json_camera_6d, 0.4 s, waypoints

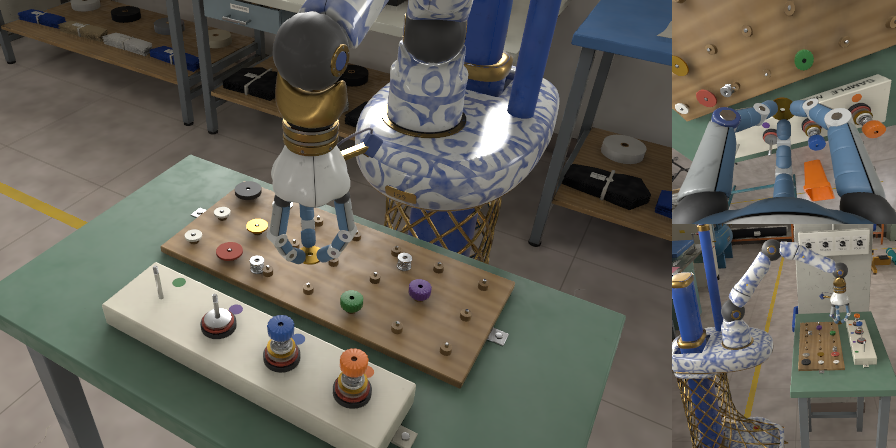R -32 29 766, -3 78 62, 14 62 -77, 18, tips 0 -17 146, 15 8 146, -14 8 146. Base. Camera 1498, 2 -79 -62
{"arm": {"position": [-0.032, 0.029, 0.766], "rotation": [0.989, -0.067, 0.129, 0.143, 0.618, -0.773], "gripper": 0.018, "thumb": [0.000, -0.017, 0.146], "index": [0.015, 0.008, 0.146], "middle": [-0.014, 0.008, 0.146]}, "base": [0.000, 0.000, 0.000]}

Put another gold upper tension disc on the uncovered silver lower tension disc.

{"arm": {"position": [-0.137, 0.059, 0.726], "rotation": [0.989, -0.062, 0.133, 0.143, 0.615, -0.776], "gripper": 0.003, "thumb": [0.000, -0.003, 0.139], "index": [-0.003, -0.002, 0.136], "middle": [0.003, -0.002, 0.136]}, "base": [0.000, 0.000, 0.000]}
